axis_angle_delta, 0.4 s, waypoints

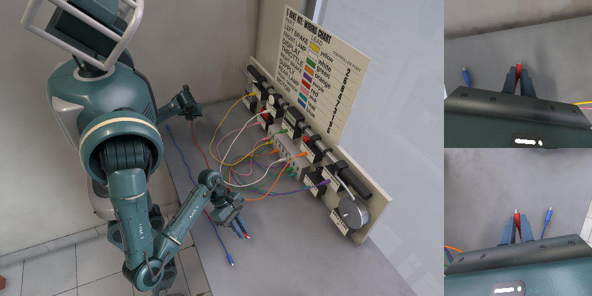R 323 -317 62, 30 -52 -79, -85 -52 2, 12. L 352 311 65, 24 53 -82, 90 -43 -1, 12. Base. Camera 90 -741 908, 26 67 -70, 93 -36 0

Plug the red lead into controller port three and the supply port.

right position: 4.3 13.8 1.2; rotation: -0.04 -0.05 1.00 23.8; gripper: 0.0
left position: 5.4 2.6 1.2; rotation: -0.05 0.01 -1.00 18.5; gripper: 0.0
base: 0.0 0.0 0.0
